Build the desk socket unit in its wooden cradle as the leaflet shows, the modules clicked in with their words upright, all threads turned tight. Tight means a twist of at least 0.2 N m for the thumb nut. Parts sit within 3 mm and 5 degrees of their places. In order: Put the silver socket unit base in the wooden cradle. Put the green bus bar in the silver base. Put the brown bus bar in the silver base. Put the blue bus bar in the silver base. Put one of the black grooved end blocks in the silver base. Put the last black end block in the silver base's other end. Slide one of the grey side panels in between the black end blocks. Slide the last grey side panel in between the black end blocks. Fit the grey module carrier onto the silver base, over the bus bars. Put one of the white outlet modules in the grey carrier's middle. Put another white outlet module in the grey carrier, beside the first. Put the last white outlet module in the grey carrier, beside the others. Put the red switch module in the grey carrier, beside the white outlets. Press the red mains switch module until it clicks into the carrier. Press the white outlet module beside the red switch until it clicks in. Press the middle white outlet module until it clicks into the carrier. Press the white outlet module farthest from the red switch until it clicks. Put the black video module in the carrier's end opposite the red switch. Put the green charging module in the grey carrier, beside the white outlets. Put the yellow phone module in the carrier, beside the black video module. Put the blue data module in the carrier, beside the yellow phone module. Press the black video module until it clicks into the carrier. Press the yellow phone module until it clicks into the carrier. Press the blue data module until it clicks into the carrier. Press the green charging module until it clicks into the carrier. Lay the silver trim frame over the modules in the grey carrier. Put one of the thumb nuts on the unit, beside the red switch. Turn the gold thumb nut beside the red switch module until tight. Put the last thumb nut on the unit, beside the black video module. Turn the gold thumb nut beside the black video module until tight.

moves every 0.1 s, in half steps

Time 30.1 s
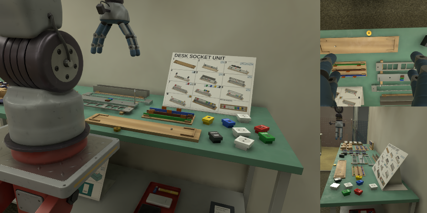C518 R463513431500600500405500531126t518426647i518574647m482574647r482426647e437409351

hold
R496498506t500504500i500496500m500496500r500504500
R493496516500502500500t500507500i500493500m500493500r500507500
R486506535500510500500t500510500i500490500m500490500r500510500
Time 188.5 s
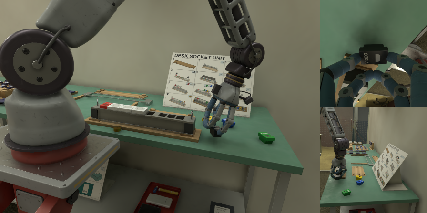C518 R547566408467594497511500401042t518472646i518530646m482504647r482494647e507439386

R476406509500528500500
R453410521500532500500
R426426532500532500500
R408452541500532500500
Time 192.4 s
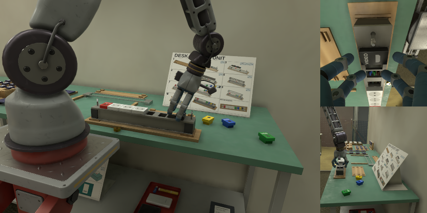C518 R518561421468594510470500405068t518458646i518542647m482522647r482477647e490426387

Rt500499500i500502500m500515500r500486500
Rt500502500
Ri500498500
Rt500503500i500497500
R500498500t500503500i500497500
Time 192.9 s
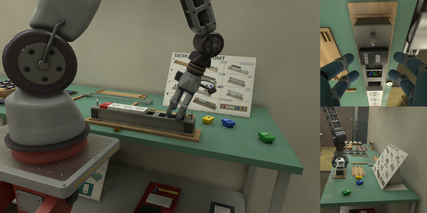C518 R518561421468594510470500405069t518458646i518543647m482536647r482463647e490426387

R500490500t500503500i500497500
R500476500t500503500i500497500
R516466497t500503500i500497500
R540464494500496500500i500497500
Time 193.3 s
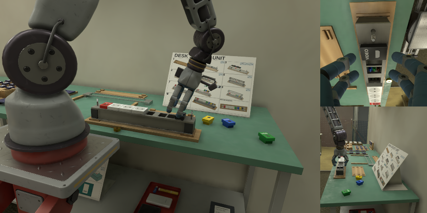C518 R519557421468594510470500405062t518462647i518540647m482536647r482463647e487425386

R572474490500490500500
R595488486500482500500i500498500
R613502483500478500500
R621510483500476500500
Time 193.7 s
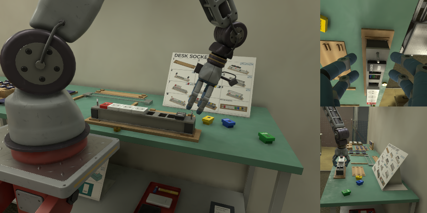C518 R536554418467594507480500402059t518463647i518537647m482536647r482463647e496429385

R623514483500476500500
R623514483500476498500
R623514483500476498500
R625514483500476498500
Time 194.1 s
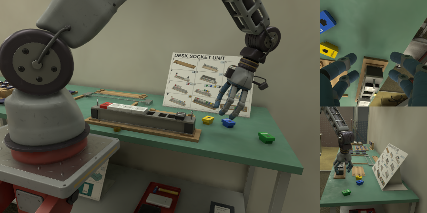C518 R561556415467594501497500400058t518463647i518537647m482536647r482463647e511442387

R621516483500476498500
R617518483500478498500
R601524484500482498500
R581534487500490500500
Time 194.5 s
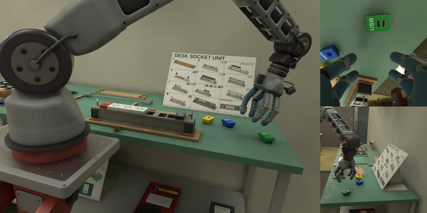C518 R585560411467594496512500401058t518463647i518537647m482536647r482463647e525460387

R556538493500494500500
R532540496
R514528499
hold
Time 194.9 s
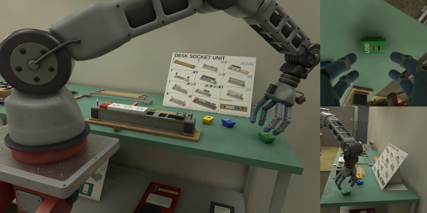C518 R593567410467594495515500401058t518463647i518537647m482536647r482463647e531471388

hold
R500500500
hold
R500502500
R498514500500502498500
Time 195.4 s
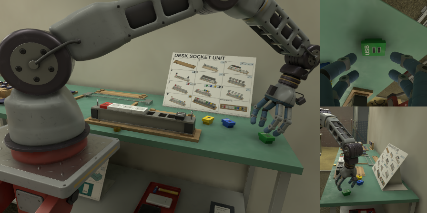C518 R593568410467594495515500401058t518463647i518537647m482536647r482463647e531471388

R498526500
R498530500
R502526500
R500514500
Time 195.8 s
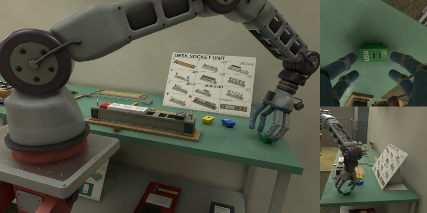C518 R593573410468595495514500401058t518463647i518537647m482536647r482463647e532473388

R500506500
R500500500
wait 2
Rt500503500i500496500m500496500r500504500
Rt500505500i500495500m500495500r500505500
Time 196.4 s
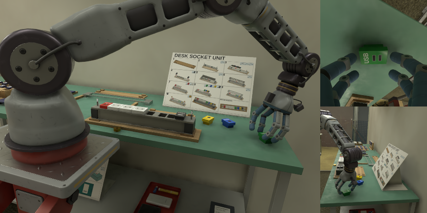C518 R593574410468595495514500401057t518464647i518537647m482536647r482464647e532474388

Ri500495500m500495500r500505500
Rt500505500i500495500m500495500r500505500
Rt500505500i500495500m500495500r500505500
Rt500505500i500495500m500495500r500505500
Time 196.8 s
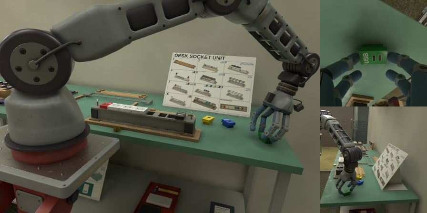C518 R593574410468595495514500401046t518469647i518531647m482530647r482470647e532474388

Rt501500500i500499500m500495500r500505500
Rt500499500m500494500r500505500
Rm500495500r500505500
Rm500495500r500505500
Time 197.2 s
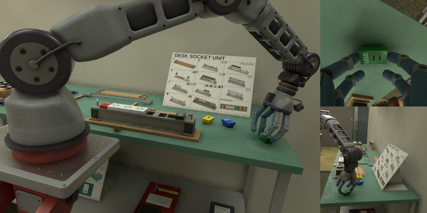C518 R593574410468595495514500401047t518469647i518531647m482525647r482475647e532473388

Rm500495500r500505500
Rm500495500r500505500
Rm500495500r500505500
Rm500494500r500506500
